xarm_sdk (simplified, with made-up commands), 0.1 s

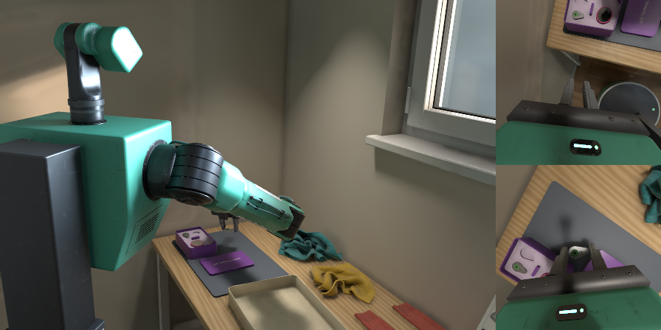R 704 -106 98, 34 0 -94, -2 -100 -1, 41. L 476 158 187, 41 -8 -91, -63 -74 -22, 18. Base. Camera -774 -633 812, 92 28 -28, 30 -95 2
right.set_servo_cartesian([704.1, -105.5, 98.2, -179.7, -19.8, -1.4])
right.set_gripper_position(317)
left.set_servo_cartesian([476.1, 158.1, 186.7, -166.3, -21.0, -45.4])
left.set_gripper_position(139)
base.move(0.0, 0.0, 0.0)

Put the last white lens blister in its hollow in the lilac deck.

right.set_servo_cartesian([706.2, -47.7, 99.1, -180.6, -20.3, -19.8])
right.set_gripper_position(303)
left.set_servo_cartesian([475.9, 157.9, 187.0, -166.3, -21.0, -45.4])
